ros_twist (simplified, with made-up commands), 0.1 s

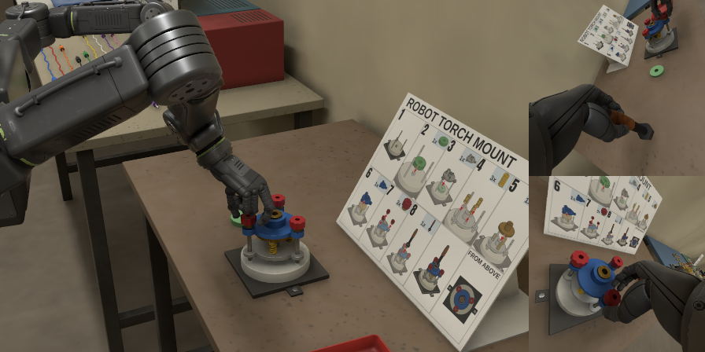R 475 -67 124, 0 1 -100, 79 -61 0, 36, tips 13 15 104, 20 63 105, 5 64 105, -8 34 55, -18 33 50. L 463 362 189, 0 0 -100, -76 65 0, 15, tips 13 -24 105, 18 -53 106, 4 -50 105, -10 -45 102, -23 -46 92. Base. Camera 260 -1041 715, 22 86 -46, 97 -25 -2

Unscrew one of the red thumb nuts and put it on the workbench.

right_twist: {linear: {x: -0.002, y: 0.002, z: -0.009}, angular: {x: 0.00, y: 0.00, z: -0.60}}
right_gripper: {position: 0.036}
right_thumb: {thumb_x: 0.000, thumb_y: 0.000, thumb_z: 0.000}
right_index: {index_x: 0.000, index_y: 0.000, index_z: 0.000}
right_middle: {middle_x: 0.000, middle_y: 0.000, middle_z: 0.000}
right_ring: {ring_x: 0.000, ring_y: 0.000, ring_z: 0.000}
right_little: {little_x: 0.000, little_y: 0.000, little_z: 0.000}
left_twist: {linear: {x: 0.000, y: 0.000, z: 0.000}, angular: {x: 0.00, y: 0.00, z: 0.00}}
left_gripper: {position: 0.000}
left_thumb: {thumb_x: 0.000, thumb_y: 0.000, thumb_z: 0.000}
left_index: {index_x: 0.000, index_y: 0.000, index_z: 0.000}
left_middle: {middle_x: 0.000, middle_y: 0.000, middle_z: 0.000}
left_ring: {ring_x: 0.000, ring_y: 0.000, ring_z: 0.000}
left_little: {little_x: 0.000, little_y: 0.000, little_z: 0.000}
cmd_vel: {linear: {x: 0.000, y: 0.000}, angular: {z: 0.00}}
